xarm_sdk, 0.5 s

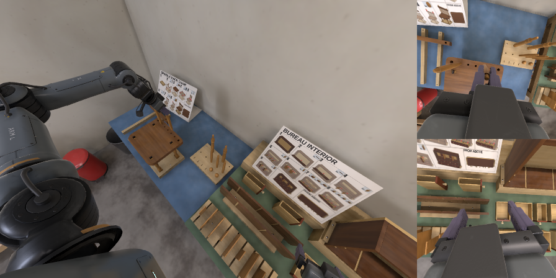R 410 -248 386, 60 -3 -80, 19 -97 17, 94. L 427 614 415, 38 0 -93, 0 -100 0, 14. Base. Head 46 57. Camera 209 50 997, 38 39 -84, 72 -69 0
right.set_servo_cartesian([409.5, -247.7, 385.9, 167.7, -34.9, 18.2])
right.set_gripper_position(850)
left.set_servo_cartesian([426.9, 613.5, 415.4, 179.9, -22.0, 0.2])
left.set_gripper_position(127)
base.move(0.0, 0.0, 0.0)
head.move(46.1, 57.0)

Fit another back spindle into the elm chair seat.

right.set_servo_cartesian([409.6, -247.7, 385.9, 167.7, -34.9, 18.2])
left.set_servo_cartesian([415.9, 684.8, 400.3, 180.1, -22.1, 0.2])
left.set_gripper_position(0)
base.move(0.0, 0.2, 0.0)
head.move(46.2, 57.0)
